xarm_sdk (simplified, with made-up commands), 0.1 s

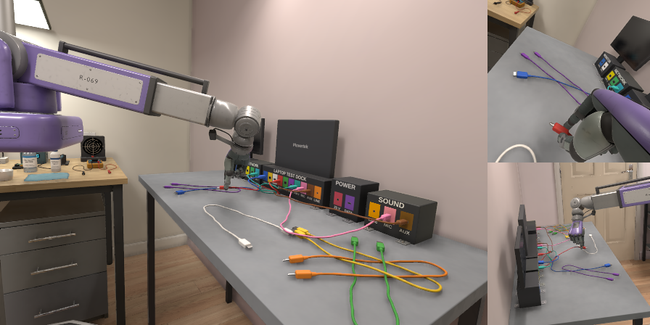R 587 -83 59, -16 1 -99, 26 97 -4, 0, tips 16 40 122, 16 61 122, 7 32 70, -8 28 64, -17 31 56. Base. Camera 355 -847 248, 35 93 -14, 94 -34 5
arm.set_servo_cartesian([587.4, -83.0, 58.6, -177.9, -9.0, 164.8])
arm.set_gripper_position(0)
arm.move_thumb(16.3, 39.6, 121.8)
arm.move_index(16.0, 61.0, 122.0)
arm.move_middle(6.7, 32.5, 70.0)
arm.move_ring(-7.9, 28.4, 64.4)
arm.move_little(-16.7, 31.4, 56.1)
base.move(0.0, 0.0, 0.0)

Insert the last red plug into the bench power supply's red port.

arm.set_servo_cartesian([594.9, -89.8, 61.9, -178.5, -9.5, 152.1])
arm.move_thumb(17.3, 49.6, 117.6)
arm.move_index(16.9, 51.8, 120.1)
arm.move_middle(6.7, 31.9, 70.8)
arm.move_ring(-8.1, 28.3, 63.4)
arm.move_little(-16.0, 31.1, 57.6)
